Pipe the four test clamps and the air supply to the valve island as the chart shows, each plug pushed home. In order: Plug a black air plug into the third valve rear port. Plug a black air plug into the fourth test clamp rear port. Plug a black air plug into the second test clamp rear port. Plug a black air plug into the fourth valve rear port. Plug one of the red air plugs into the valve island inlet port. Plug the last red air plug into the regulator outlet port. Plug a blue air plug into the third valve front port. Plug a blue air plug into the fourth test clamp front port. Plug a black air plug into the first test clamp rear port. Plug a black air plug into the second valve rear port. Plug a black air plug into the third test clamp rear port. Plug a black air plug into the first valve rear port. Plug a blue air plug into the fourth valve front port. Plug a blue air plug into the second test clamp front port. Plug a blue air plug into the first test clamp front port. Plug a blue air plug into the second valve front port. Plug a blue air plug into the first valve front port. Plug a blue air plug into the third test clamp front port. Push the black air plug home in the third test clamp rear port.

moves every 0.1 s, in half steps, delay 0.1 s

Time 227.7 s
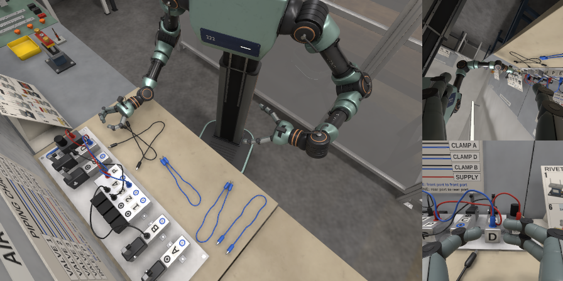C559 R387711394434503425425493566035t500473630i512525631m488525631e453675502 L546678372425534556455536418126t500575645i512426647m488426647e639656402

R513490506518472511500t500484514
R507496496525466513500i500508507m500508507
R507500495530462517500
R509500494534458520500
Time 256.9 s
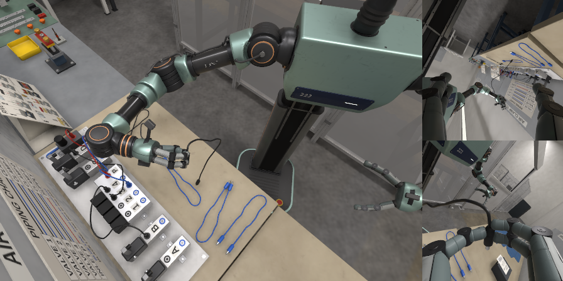C559 R489640316598512485498429430005t500483629i512506631m488506633e468637395 L631678312417535543469536412126t500575645i512426647m488426647e718656356

R495552446509526486500
R492552438513532485500t500517490i500487492m500483489
R490554431516536489500t500518489i500485491m500482488
R486552429519538492500t500520487i500484489m500481486
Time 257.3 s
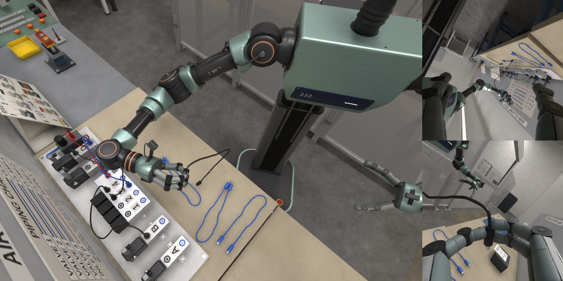C559 R487652303594503467477436427005t500483629i512506631m488506633e473647391 L631678312417535543469536412126t500575645i512426647m488426647e718656356

R482550428520540498500t500521487m500480486
R480552429521544504500i500484489
R476550431520546510500
R475550434521548512500
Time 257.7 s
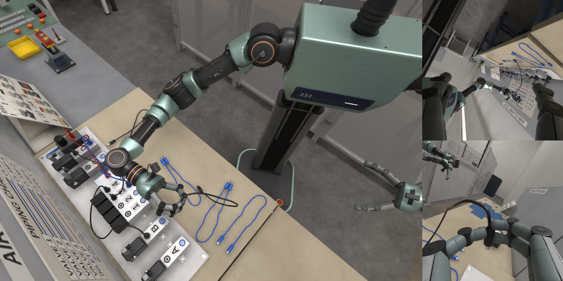C559 R483663287581509442455446428005t500484629i512505631m488506633e477653389 L631678312417535543469536412126t500575645i512426647m488426647e718656356

R472550438519552515500
R472554442517556513500
R472556450512558510500
R476554460505556505500
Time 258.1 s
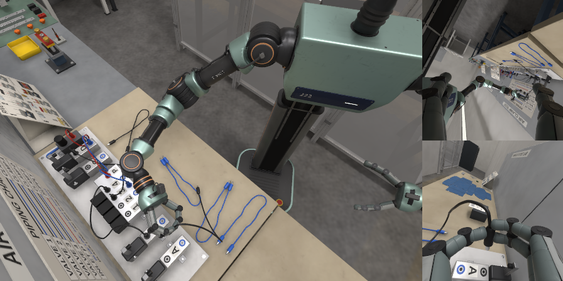C559 R476675273554524419435451442005t500484629i512505631m488506633e479656392 L631678312417535543469536412126t500575645i512426647m488426647e719656356

R477554466500558498500
R480552471495558493500
R486550478491556487500
R488548482488554482500
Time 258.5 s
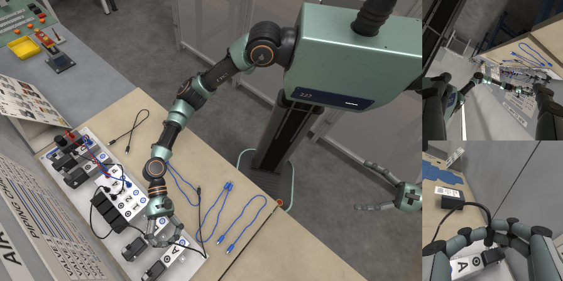C559 R471687265518523404416453473005t500484629i512505631m488506633e486664395 L631678312417535543469536412126t500575645i512426647m488426647e718656356

R489548484486552480500
R491550483486554478500
R493546487486550478500
R494546489488548478500
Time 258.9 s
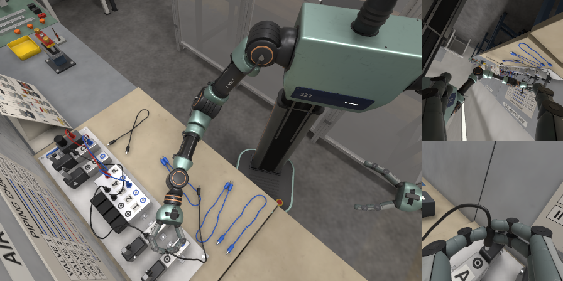C559 R468698261484514402407466511005t500484629i512505631m488506633e501674393 L631678312417535543469536412126t500575645i512426647m488426647e718656356

R494544489488544482500
R496544489491542485500
R496540491491536487500t500519488i500485490m500481487
R496536493494532489500i500484490
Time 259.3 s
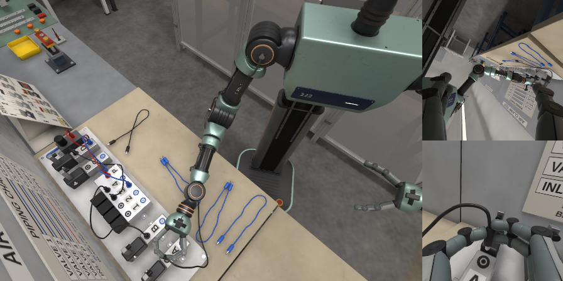C559 R466707259456510411411479541005t500484629i512505631m488506633e515681385 L631678312417535543469536412126t500575645i512426647m488426647e718656356

R497520496497520494500
Rt500516491i500487492m500484490
Rt500515491i500488492
hold
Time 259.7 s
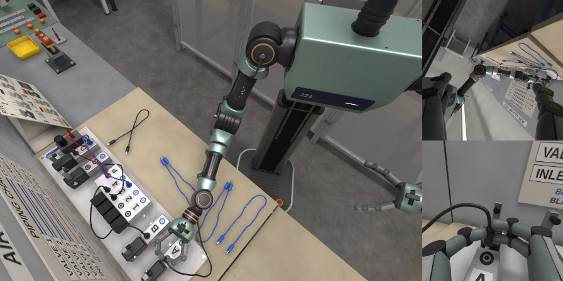C559 R465711258446510416416483552005t500484629i512505631m488506633e521682379 L632678312417534543469536412126t500575645i512426647m488426647e718656356

R500498502
hold
R500498500
hold
R498496500
hold
